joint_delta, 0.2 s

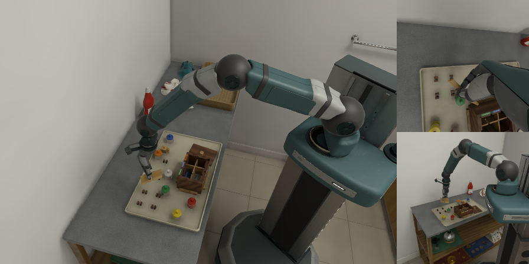R joints 51 68 73 38 52, 454 -425 130, 15 57 -81, -17 -79 -59, 0, tips 19 46 123, 18 58 110, 7 43 74. Torso joints 771. Base. Camera 810 160 1047, -51 -49 -70, -74 67 6

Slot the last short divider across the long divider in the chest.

R535421681379595500t503521489i501493498m500500500 B500500500
